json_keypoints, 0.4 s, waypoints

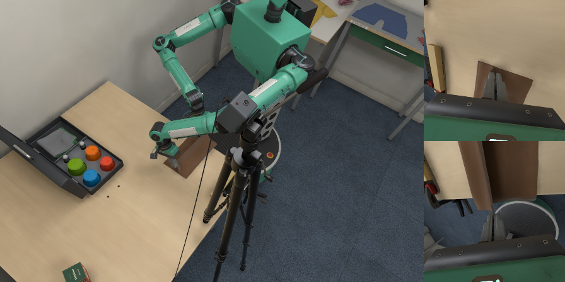R 435 81 58, -15 41 -90, 29 -85 -44, 2. L 683 166 56, -14 41 -90, 29 -85 -44, 2. Base. Camera 1139 850 1418, -41 -42 -81, -80 59 11
{"right": {"points": [452.6, 30.9, 165.7, 432.0, 89.8, 62.7, 438.3, 71.2, 53.1]}, "left": {"points": [700.3, 116.3, 164.1, 686.5, 156.8, 51.4, 680.2, 175.3, 61.0]}, "base": [0.0, 0.0, 0.000]}

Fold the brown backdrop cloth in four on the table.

{"right": {"points": [463.5, -2.2, 146.2, 439.7, 66.3, 50.0, 445.2, 50.2, 39.4]}, "left": {"points": [712.4, 82.4, 143.6, 694.2, 135.6, 37.1, 688.7, 151.6, 47.9]}, "base": [-0.1, 0.0, 0.000]}
